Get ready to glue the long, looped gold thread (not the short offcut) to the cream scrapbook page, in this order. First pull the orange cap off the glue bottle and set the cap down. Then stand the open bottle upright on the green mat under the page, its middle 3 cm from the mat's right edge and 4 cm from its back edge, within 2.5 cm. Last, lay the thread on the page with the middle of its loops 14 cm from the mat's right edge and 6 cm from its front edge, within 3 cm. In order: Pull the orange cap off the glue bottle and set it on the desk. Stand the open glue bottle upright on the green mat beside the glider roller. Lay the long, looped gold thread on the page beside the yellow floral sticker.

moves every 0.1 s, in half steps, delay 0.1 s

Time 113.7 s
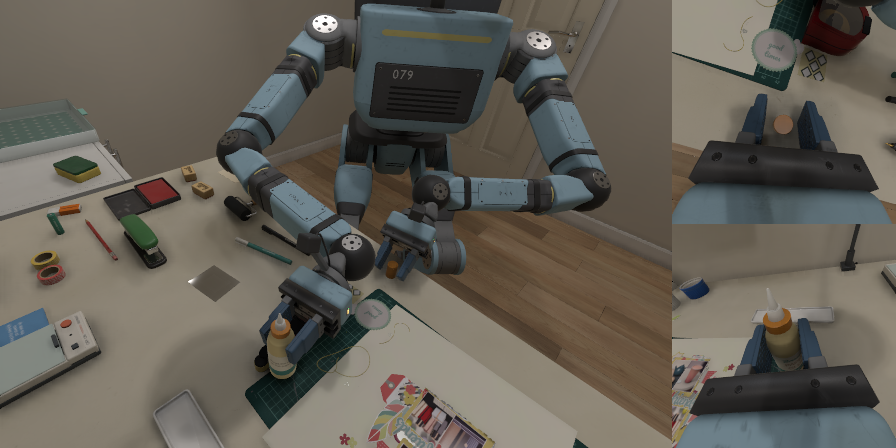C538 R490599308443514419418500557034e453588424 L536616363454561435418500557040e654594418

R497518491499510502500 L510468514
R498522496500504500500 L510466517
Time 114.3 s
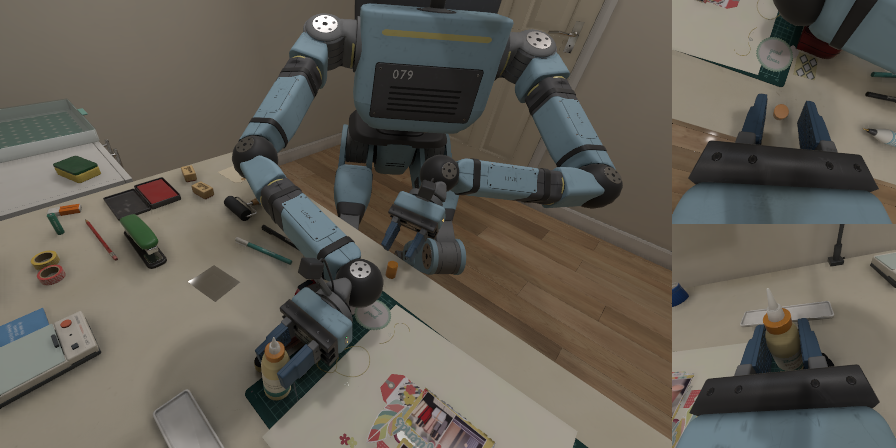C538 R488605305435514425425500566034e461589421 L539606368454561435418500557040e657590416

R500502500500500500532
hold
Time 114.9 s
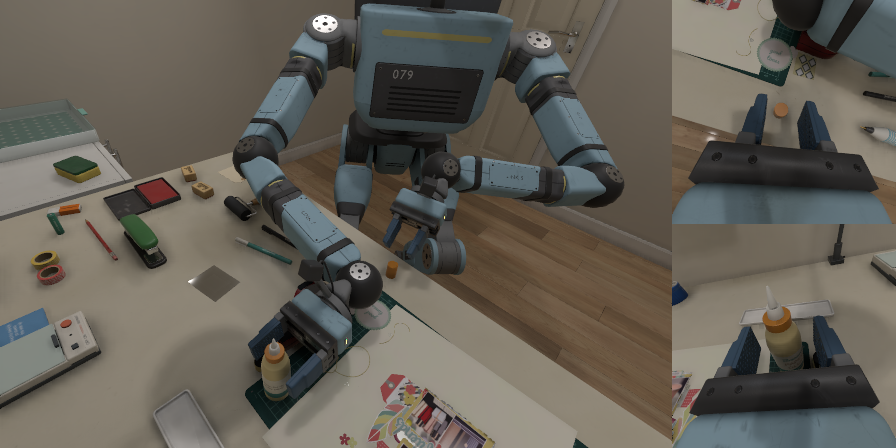C538 R488605305435514425425500566066e461589421 L539605368454561435418500557040e657590416

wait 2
R509496508 L509494504500500500540
R516490519 L523486509500500500540
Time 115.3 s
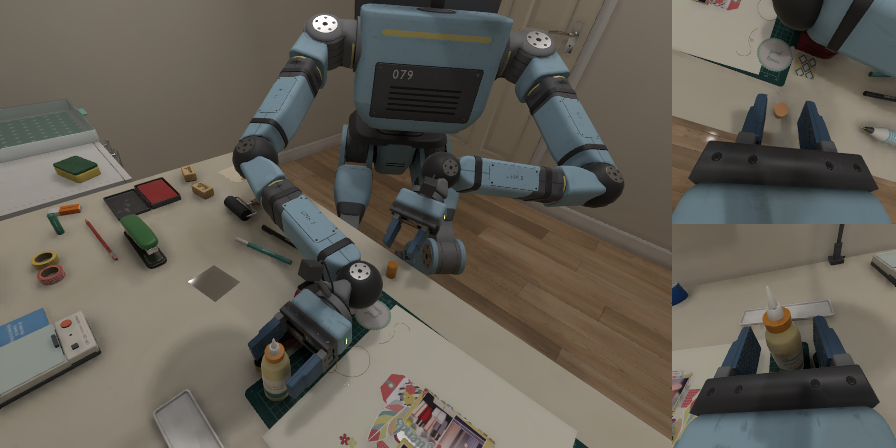C538 R489605305435514425425500566066e461589421 L539605368454561435418500557040e657590416

R529480532 L540474516500500500540
R538474541501500498500 L551464521500502500535
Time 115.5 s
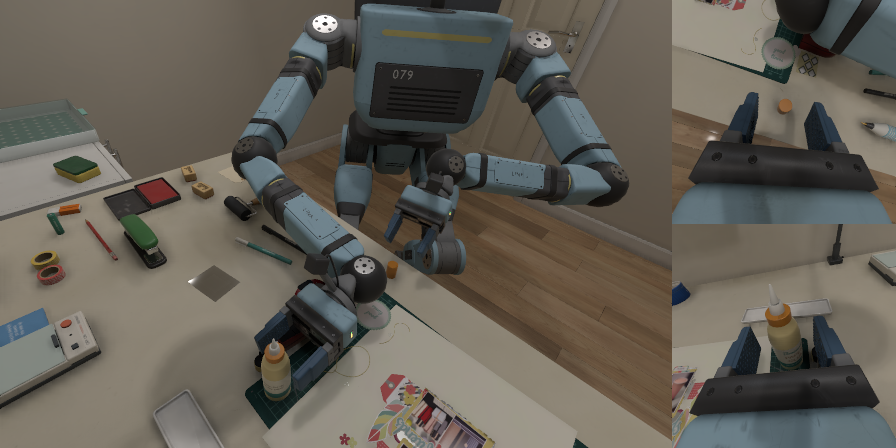C538 R491604308435514425425500566066e461590422 L543603369454561435418500557069e660589416

R540478537507496493500 L562460523
R535486527514494490500 L566460524501500498500e560484515
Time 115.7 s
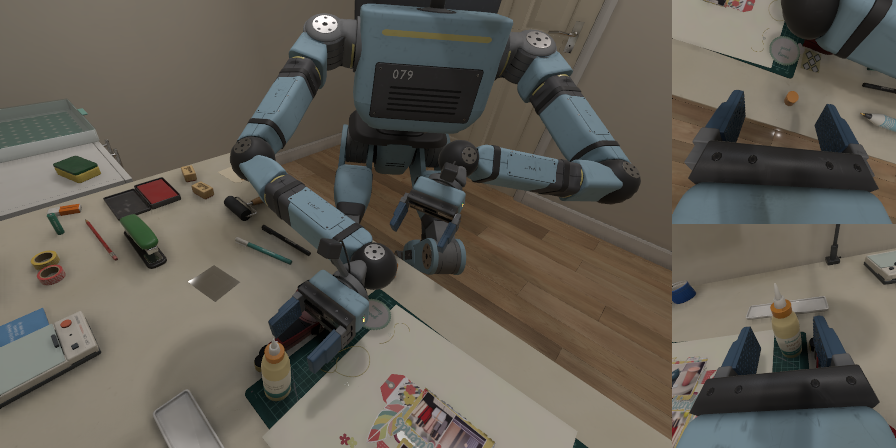C538 R497600313437517425424500564066e459590423 L551598373454561435418500558094e670586418

R530494516519492486500 L562460523
R527500507523490482500 L556464522
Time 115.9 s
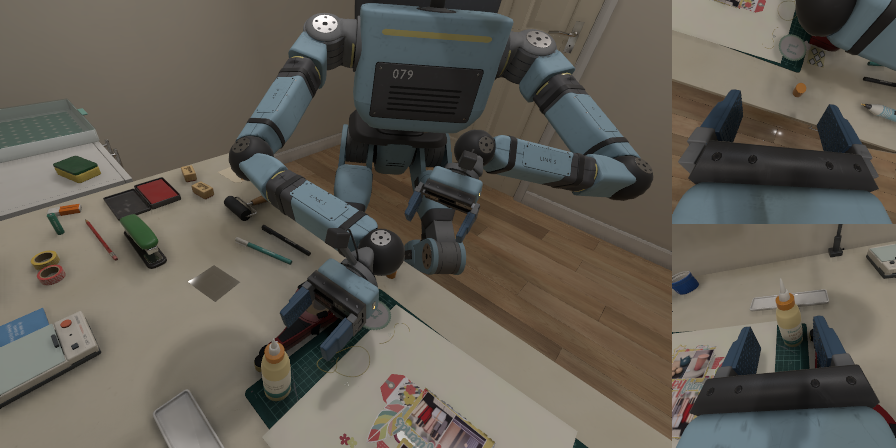C538 R500599315440526424422499562066e459590423 L558593375454561435418500558094e676584420

R524504504525488478500 L545472516
R525504503526488479500 L528482509
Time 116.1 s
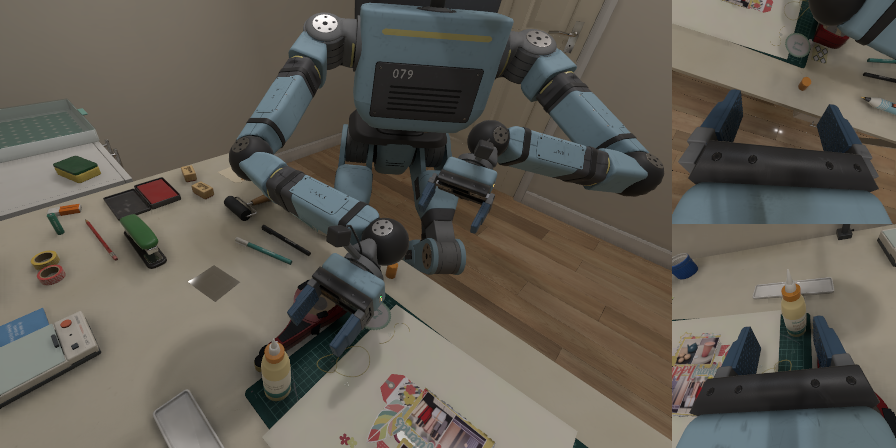C538 R502600316444534425420500560066e459590423 L562590377454561435418500558094e679583420

R525504503526488479500 L511492505
R527502504526488479460
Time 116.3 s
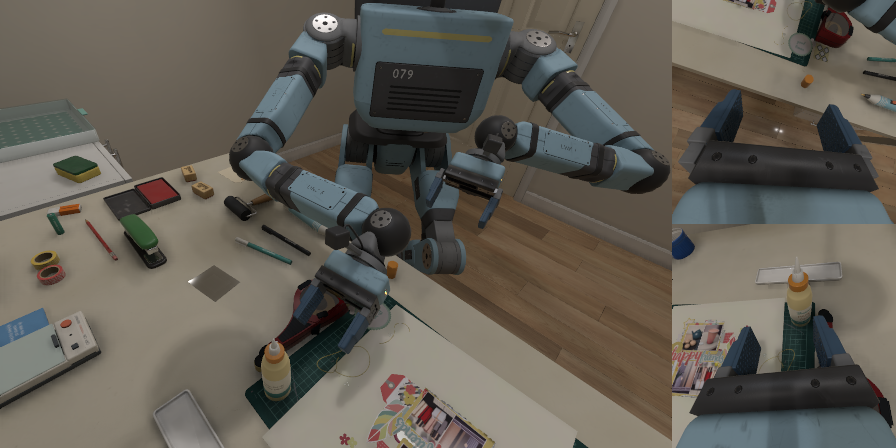C538 R506600316453549427416501555066e459590422 L565589378454561435418500558094e682582421

R525504505526488479500 L500500500
R525506505525488478500
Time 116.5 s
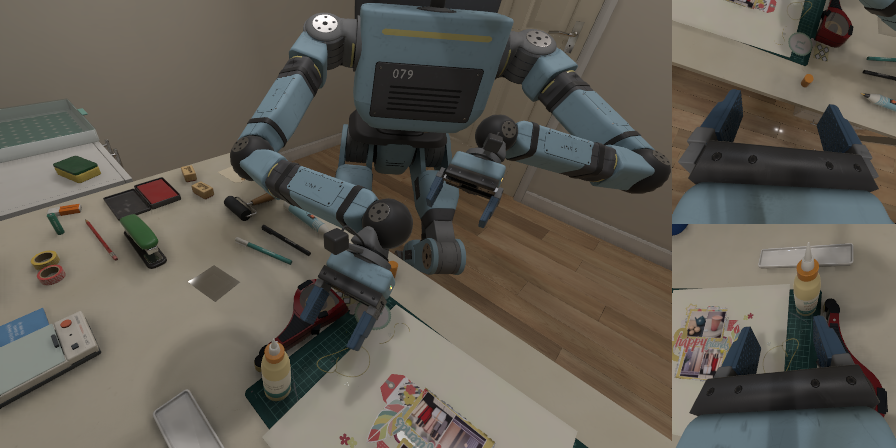C538 R508601317458557430415502552066e460590422 L565589378454561435418500558094e682582421

R527510504525488478500
R527514504526488479500
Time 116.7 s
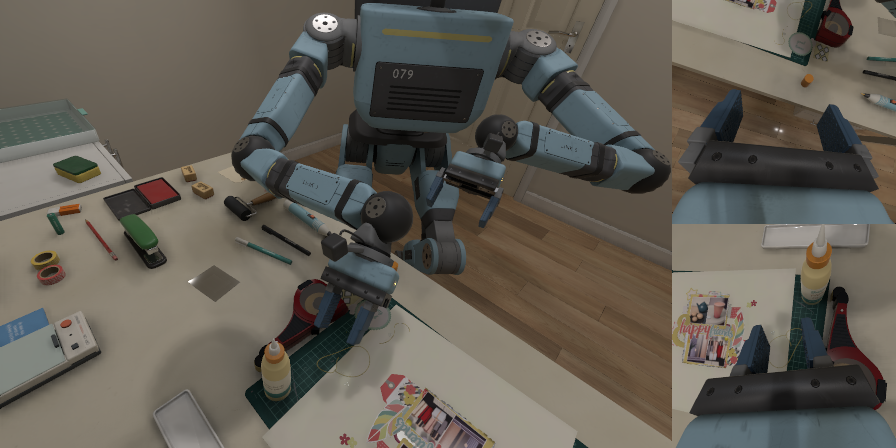C538 R511601317467567434412504548031e461589422 L565589378454561435418500558094e682582421

R525516505526488479500
R524516507528488478500
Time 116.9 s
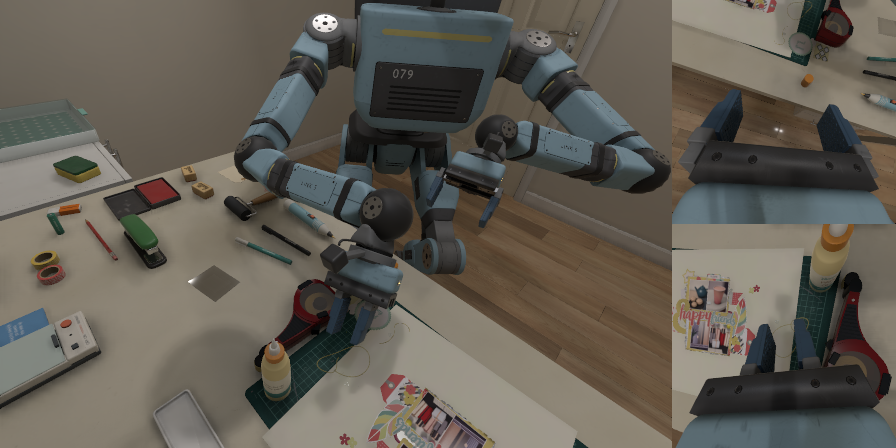C538 R514604318478578441410507544026e463589421 L565589378454561435418500558094e682582421

R525516505528488478500
R525514505525488478500
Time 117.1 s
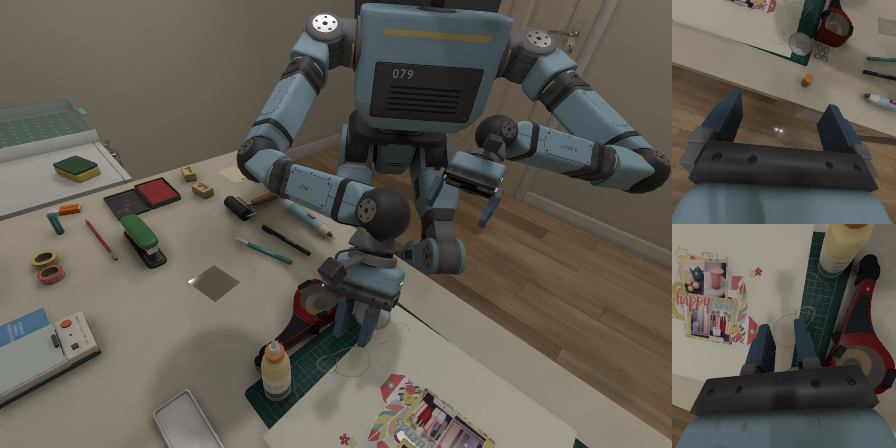C538 R516605318485584448409509541026e464589421 L565589378455561435418500558094e682582421

R524514507524488480500
R524512507523488482500
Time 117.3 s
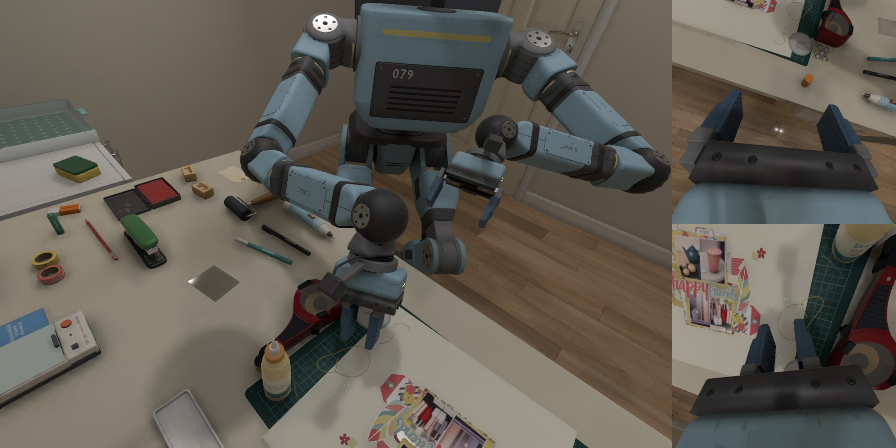C538 R519607319494589455408513538026e466589420 L565589378455561435418500558094e682582421

R517508504516492487500
R510506502511496491500
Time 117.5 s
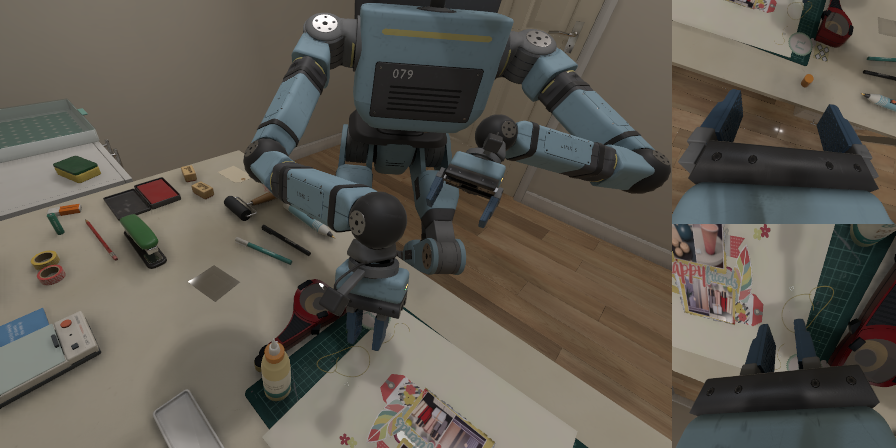C538 R522608320503593464408516535026e469589419 L565589378454561435418500558094e682582421

hold
hold
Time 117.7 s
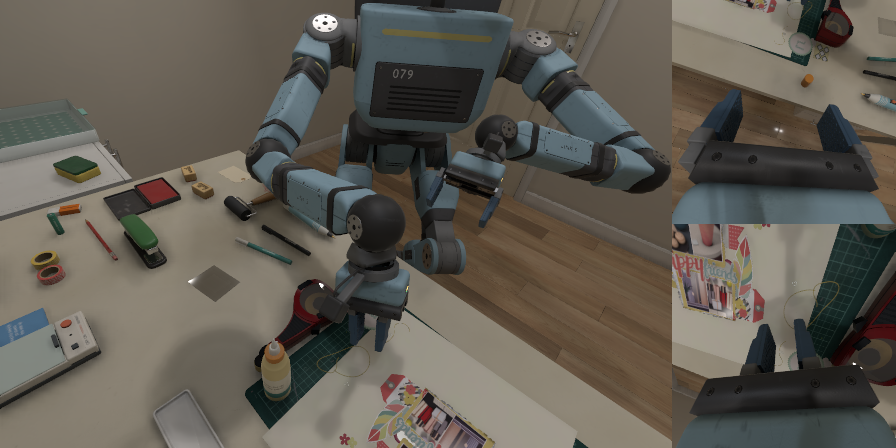C538 R523608320505594466408518535026e470589419 L565589378454561435418500558094e682582421

hold
R500506500506500502500
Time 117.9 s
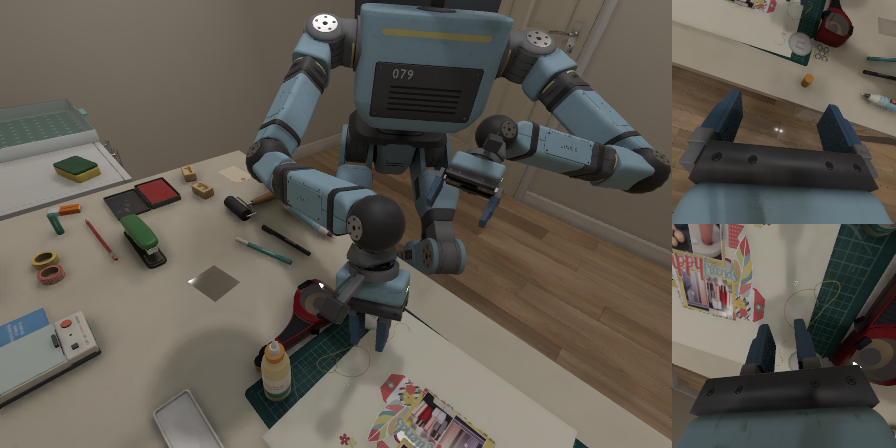C538 R523608320505594466408518535026e470589419 L565589378454561435418500558094e682582421

R499512497513500502500
R500522493522500503500
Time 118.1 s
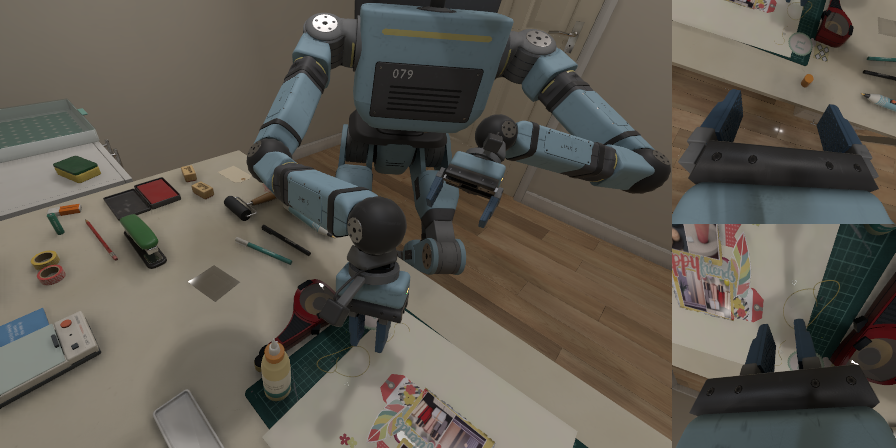C538 R523609320504595469408516535026e470589418 L565589378455561435418500558094e682582421

R501530491528500505500
R504532491531500504500
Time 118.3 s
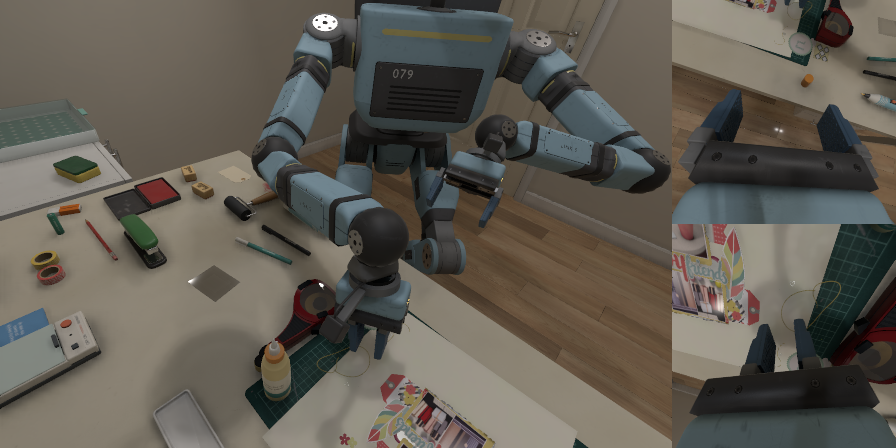C538 R523613319503598481407509537026e476585415 L565589378455561435418500558094e682582421

R503530492531500504500
R502528494524500504500
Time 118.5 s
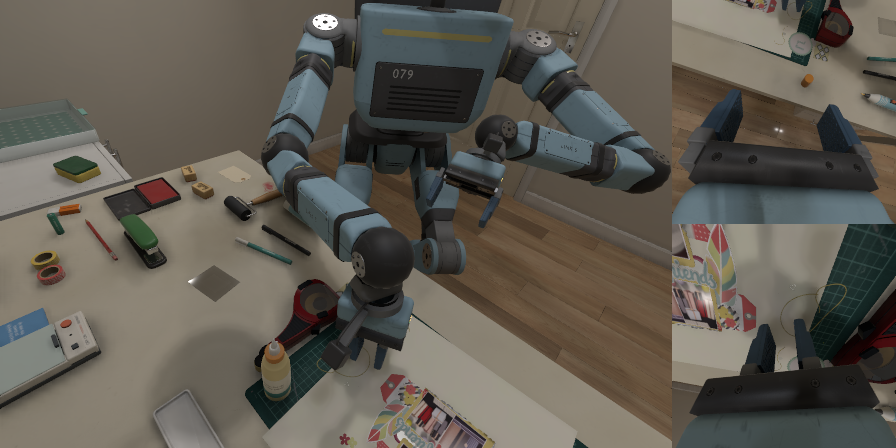C538 R523617318501600493407503537026e483581412 L565589378455561435418500558094e682582421

R501524496513500502500
R498518499506500502500
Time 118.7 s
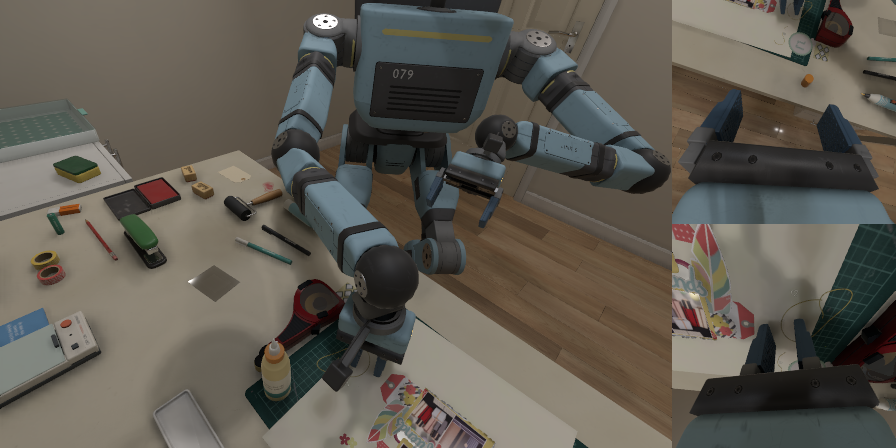C538 R523619317500600499407501538026e485580411 L565589378455561435418500558094e682582421

R498512499
R500508500500500500500
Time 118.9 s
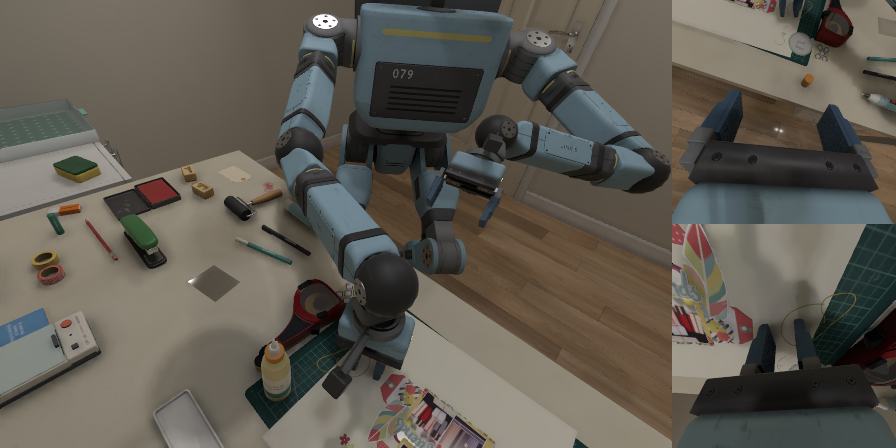C538 R523620317500600500407500537026e488579411 L565589378455561435418500558094e682582421

L501502498
hold
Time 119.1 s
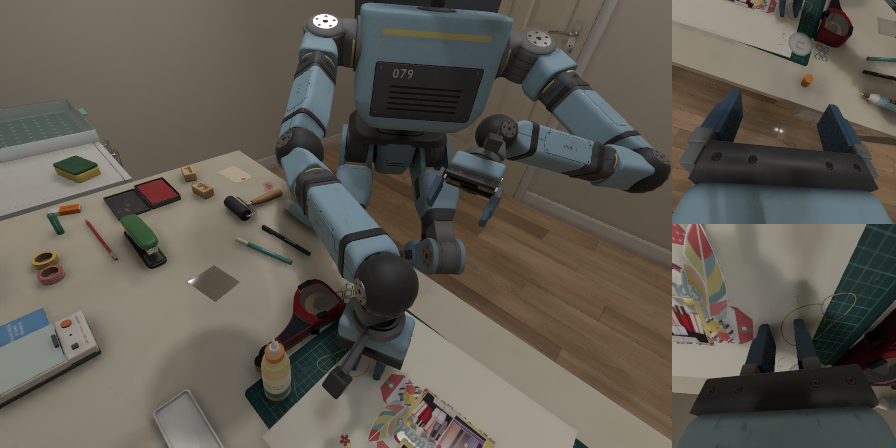C538 R523620317500600500407500537026e488579411 L565589378454561435418500558094e682582421

hold
hold
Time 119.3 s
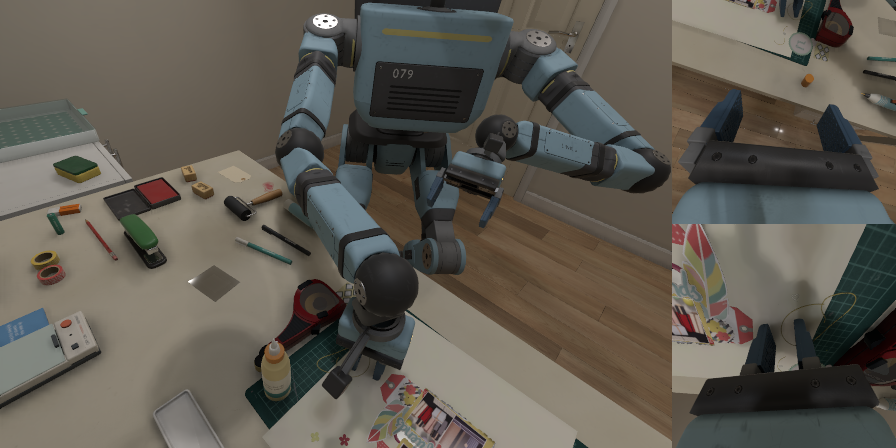C538 R523620317500600500407500537026e488579411 L565589378454561435418500558094e683582421

hold
hold
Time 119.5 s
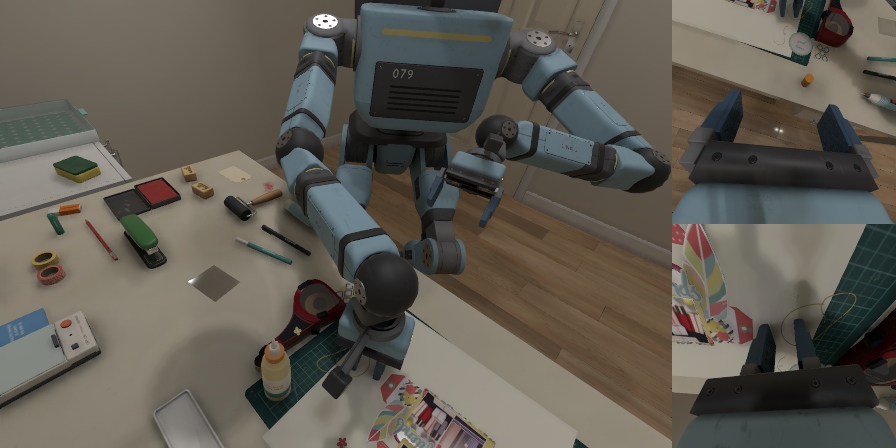C538 R523620317500600500407500537026e488579411 L565589378454561435418500558094e683582421

R500506500
R500504500
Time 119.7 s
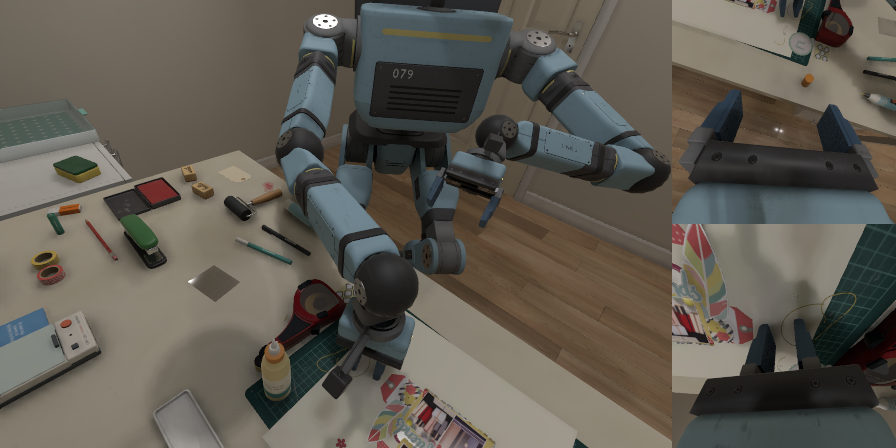C538 R523620317500600500407500537026e488579411 L565589378454561435418500558094e683582421

hold
hold
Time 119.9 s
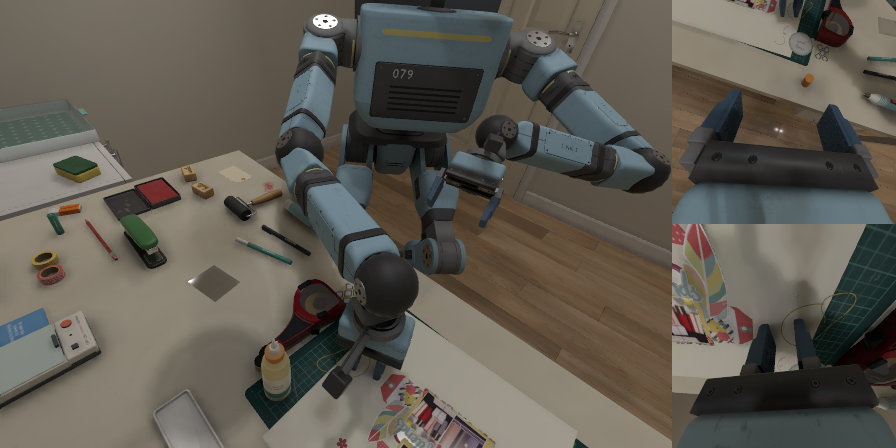C538 R523620317500600500407500538026e488579411 L565589378454561435418500558094e683582421

hold
hold
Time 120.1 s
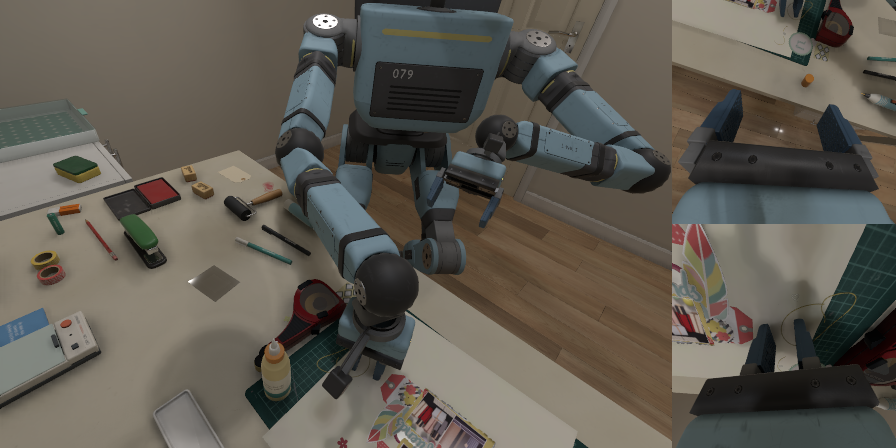C538 R523620317500600500407500538026e488579411 L565589378454561435418500558094e683582421

R499502502500500500497
hold
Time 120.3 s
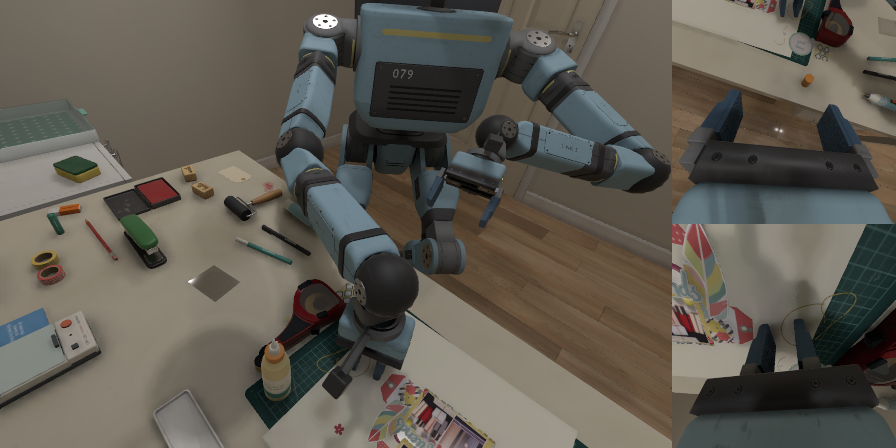C538 R523620317500600500407500538026e488579411 L565589378454561435418500558094e683582421

hold
R498502499500500500497
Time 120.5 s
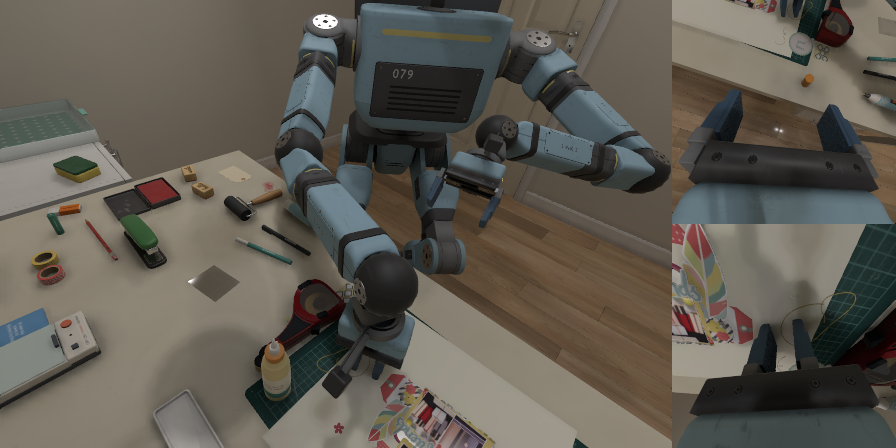C538 R523620318500600500407500538024e487579411 L565589378454561435418500558094e683582421

hold
R500502500500500500497
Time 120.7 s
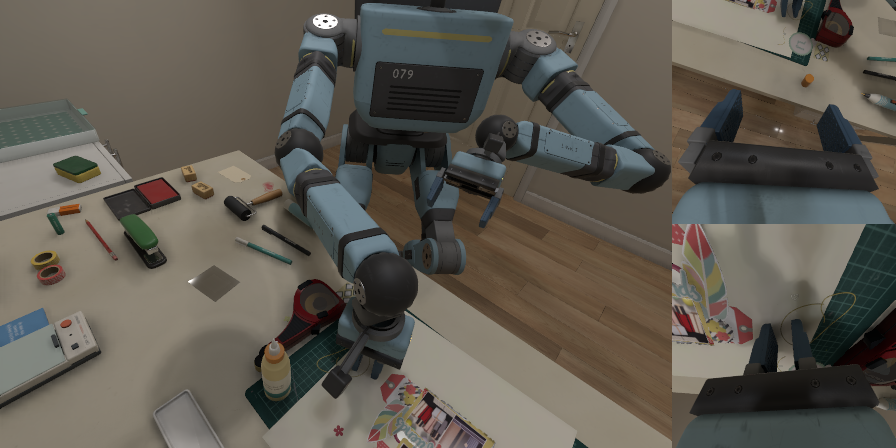C538 R523620317500600500407500537021e487579411 L565589378454561435418500558094e683582421

hold
R500502500500500500497
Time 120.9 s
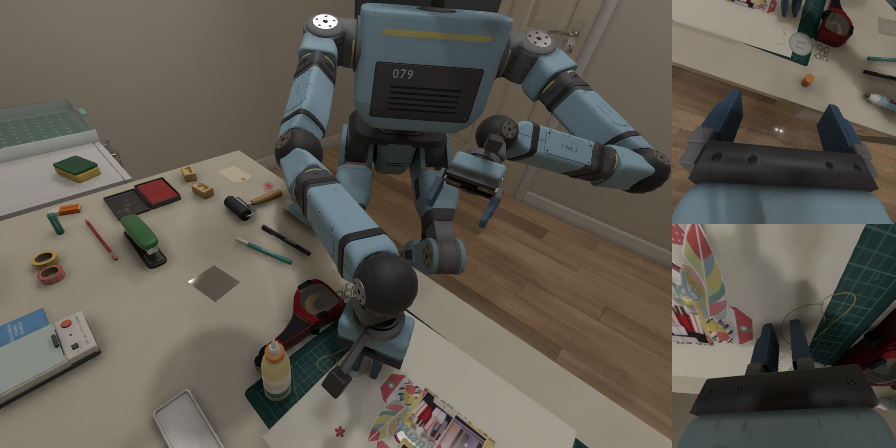C538 R523620317500600500407500537018e487579411 L565589378454561435418500558094e683582421

hold
R500502500500500500497
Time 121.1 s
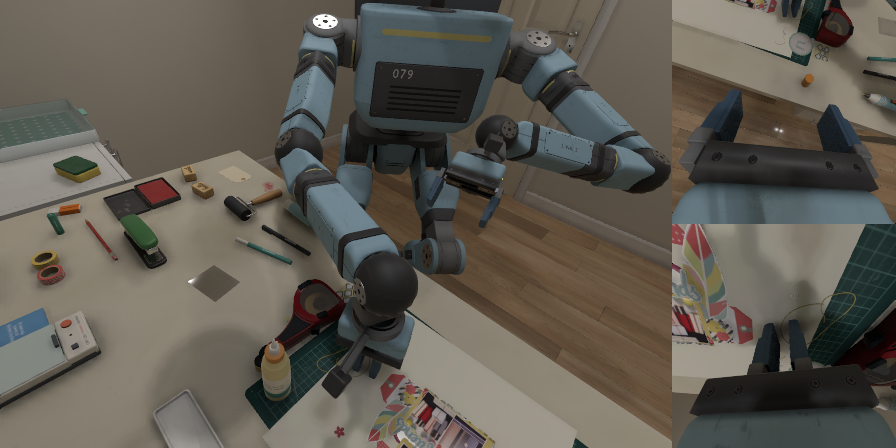C538 R523620317500600500407500537015e487579411 L565589378454561435418500558094e683582421

hold
R500502500500500500497
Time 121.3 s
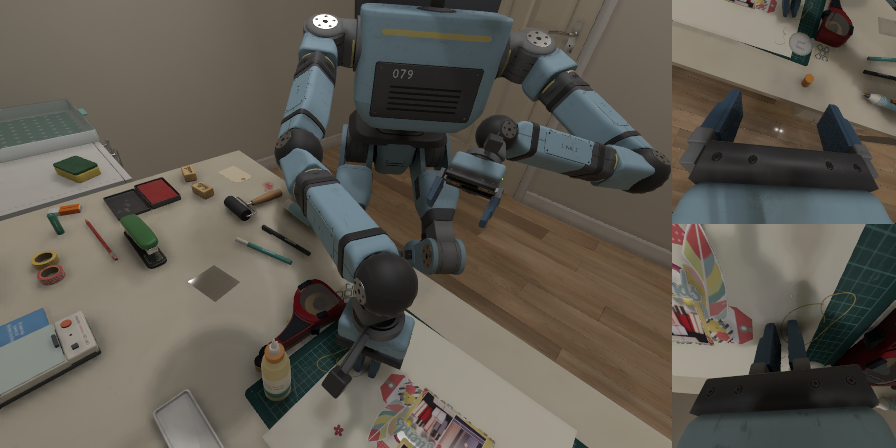C538 R523620317500600500407500537013e487579411 L565589378454561435418500558094e683582421

hold
R500502500500500500497
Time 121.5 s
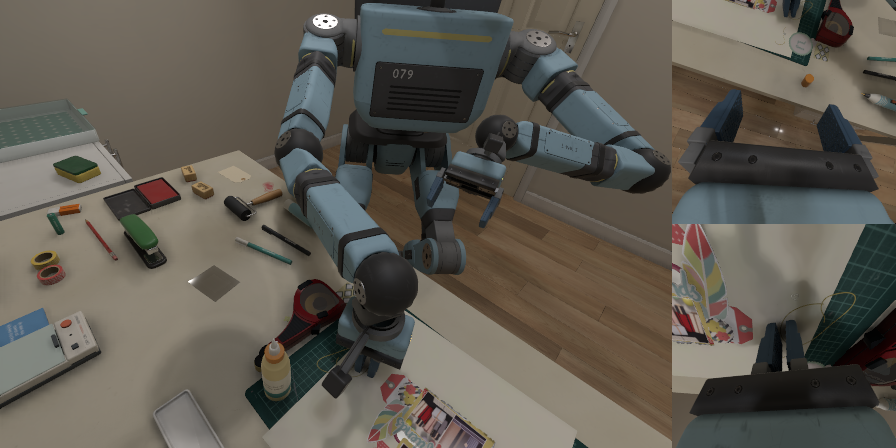C538 R523620317500600500407500537010e487579411 L565589378454561435418500558094e683582421

hold
R500502500500500500497
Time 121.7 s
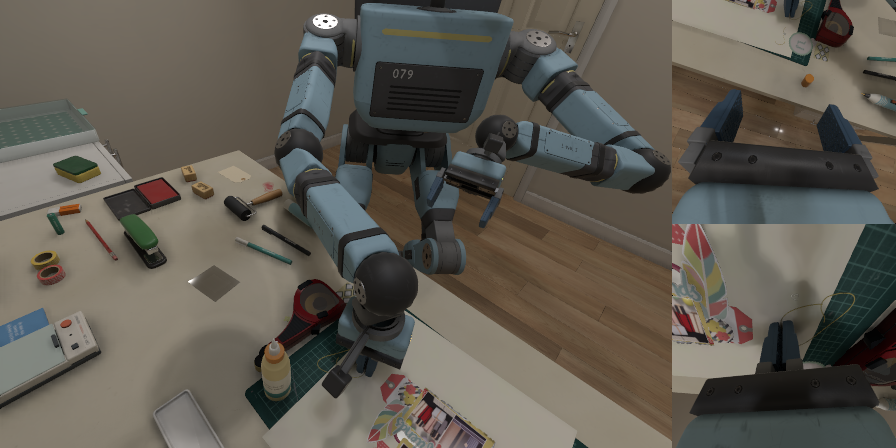C538 R523620317500600500407500537003e487579411 L565589378454561435418500558094e683582421

hold
hold
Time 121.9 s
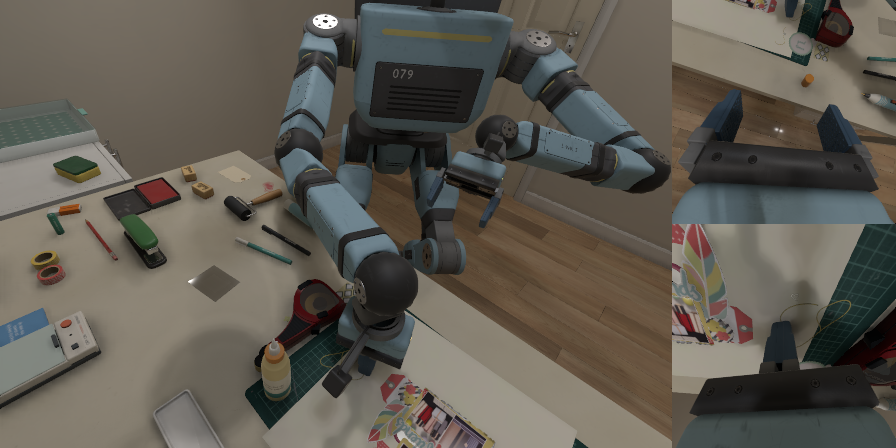C538 R523620318500600500407500537000e487579411 L565589378454561435418500558094e683582421

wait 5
R498498499
R498490499
R500480500
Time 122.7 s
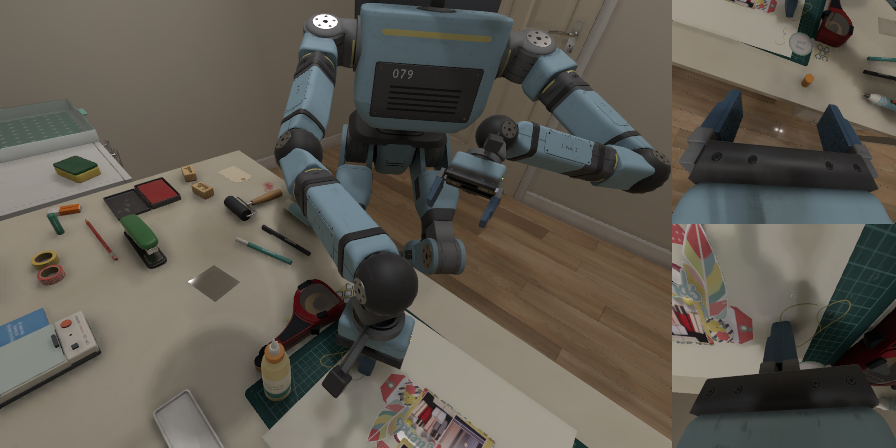C538 R523620317500600500407500537000e487579411 L565589378454561435418500558094e683582421

R500472500
R501476498
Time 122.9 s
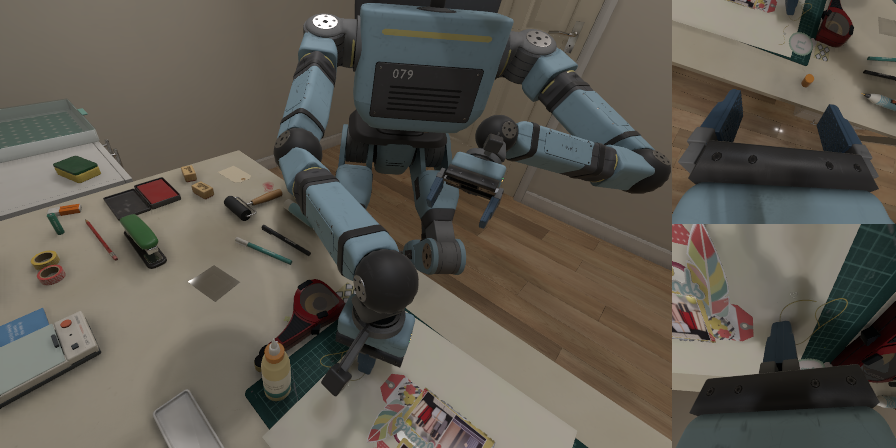C538 R523617318500600500407500537000e486578410 L565589378454561435418500558094e683582421

R501484498
hold
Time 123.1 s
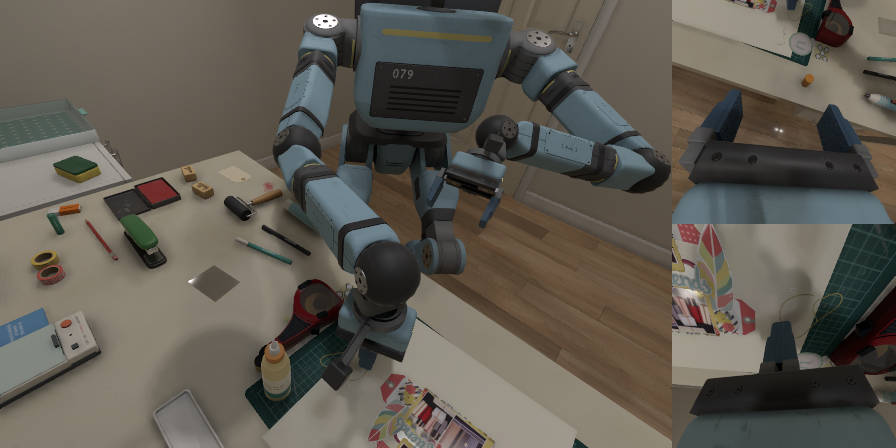C538 R523615317500600500407500537000e487577410 L565589378454561435418500558094e683582421

hold
hold
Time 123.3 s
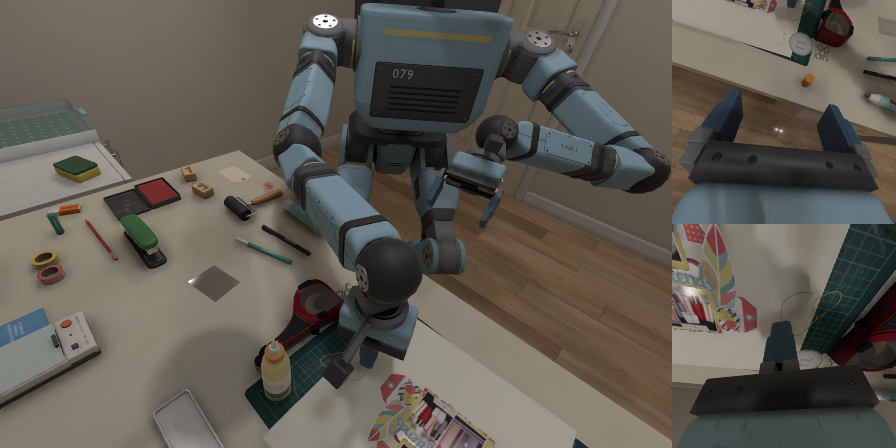C538 R523614317500600500407500537000e486577410 L565589378454561435418500558094e683582421

R500500500500500500518
hold
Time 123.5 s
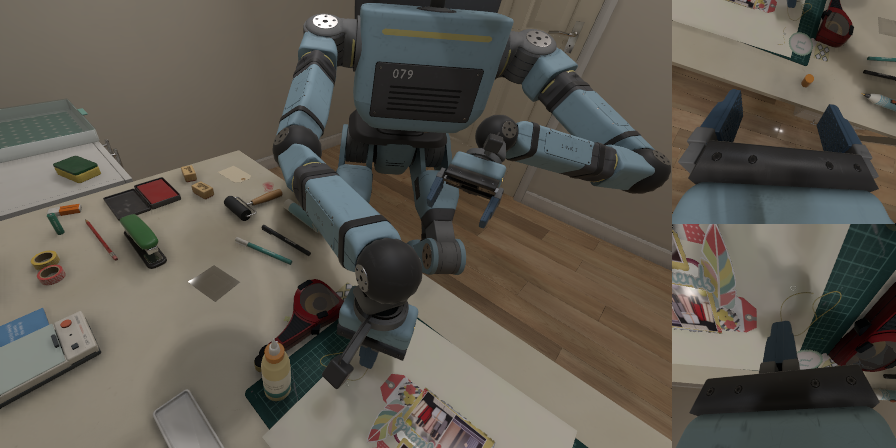C538 R523614317500600500407500538000e486577410 L565589378454561435418500558094e683582421

hold
hold
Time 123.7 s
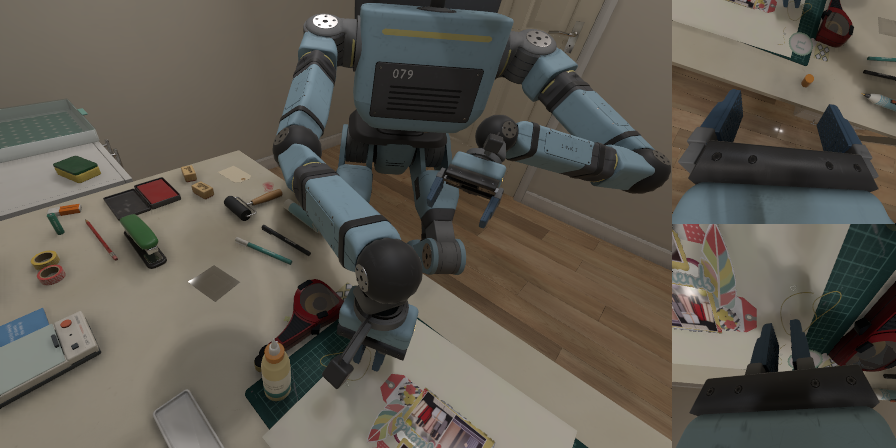C538 R523614317500600500407500537018e486577410 L565589378454561435418500558094e683582421

R500506500
R502514501
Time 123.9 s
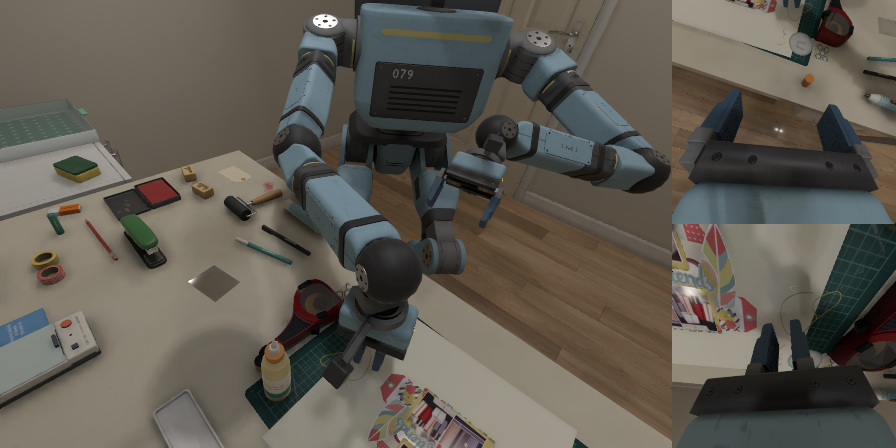C538 R523614317500600500407500538018e486577410 L565589378454561435418500558094e683582421

R502522501
R502528501
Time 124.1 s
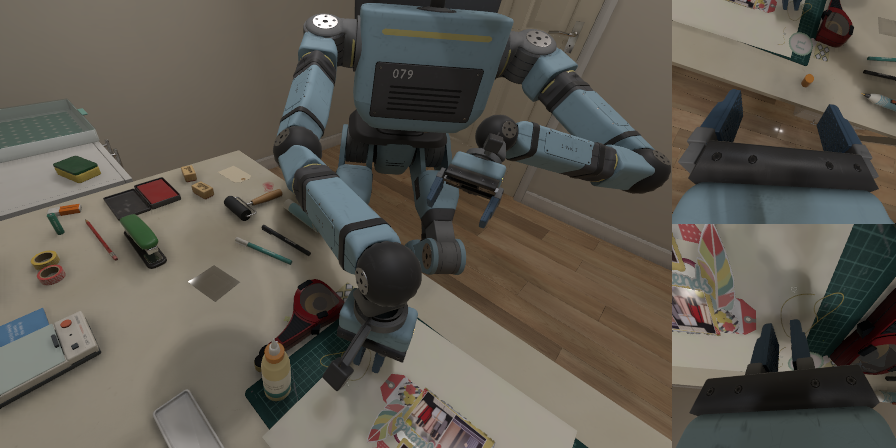C538 R523616317500600500407500537018e487577410 L565589378454561435418500558094e683582421

R500526500
R500516500
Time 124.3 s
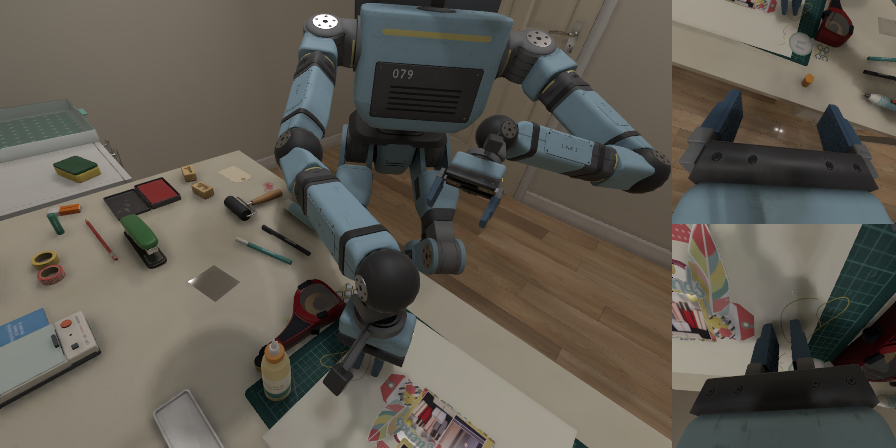C538 R523620317500600500407500538018e487579411 L565589378454561435418500558094e683582421

R500508500
hold
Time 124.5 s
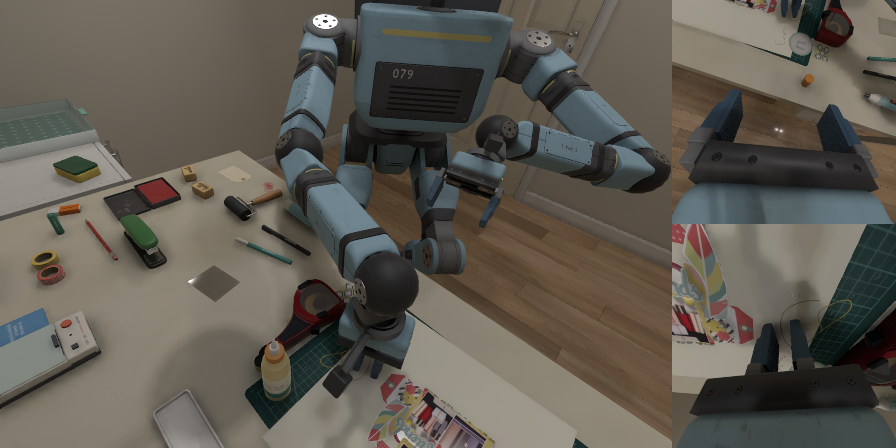C538 R523620317500600500407500538018e487579411 L565589378454561435418500558094e683582421

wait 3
R500506500
R500504500
hold
hold
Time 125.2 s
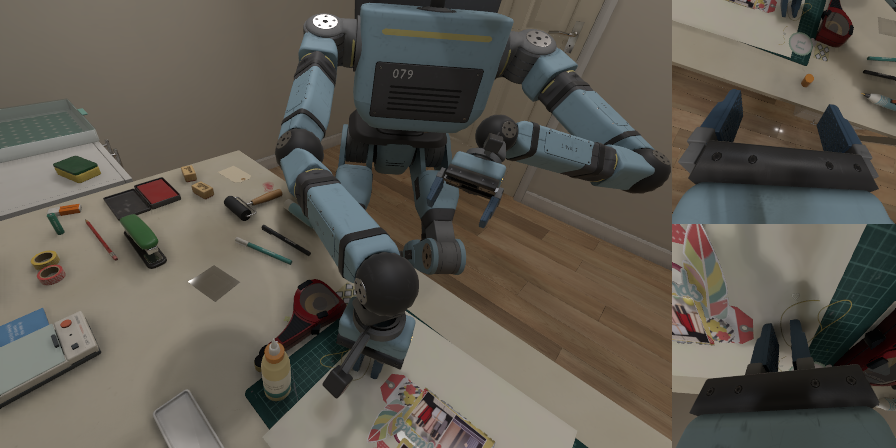C538 R524620317500600500407500538018e488579411 L565589378454561435418500558094e683582421

hold
hold
R500504500500500500497
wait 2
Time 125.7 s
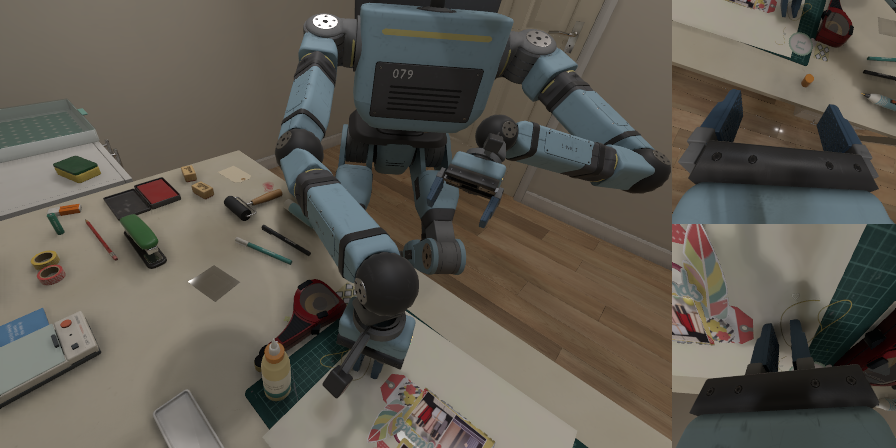C538 R524620317500600500407500538016e487579411 L565589378454561435418500558094e683582421

R500504500500500500497
hold
